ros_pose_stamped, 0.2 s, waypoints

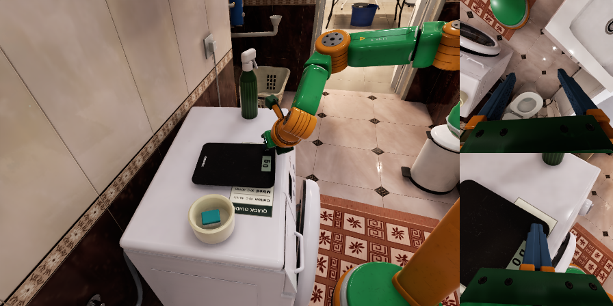R 350 -395 33, -8 -64 -76, -99 13 0, 0. L 346 253 299, 0 0 -100, 0 100 0, 80. Camera 652 85 513, -27 -70 -66, -90 43 -9
right_pose: {position: {x: 0.3498, y: -0.3947, z: 0.0328}, orientation: {x: 0.619, y: -0.705, z: 0.228, w: 0.259}}
right_gripper: {position: 0.0000}
left_pose: {position: {x: 0.3456, y: 0.2526, z: 0.2986}, orientation: {x: 0.000, y: -1.000, z: 0.000, w: 0.001}}
left_gripper: {position: 0.0800}

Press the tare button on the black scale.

right_pose: {position: {x: 0.3501, y: -0.3928, z: 0.0410}, orientation: {x: 0.621, y: -0.705, z: 0.224, w: 0.258}}
right_gripper: {position: 0.0002}
left_pose: {position: {x: 0.3463, y: 0.2522, z: 0.2987}, orientation: {x: 0.001, y: -1.000, z: 0.000, w: 0.000}}
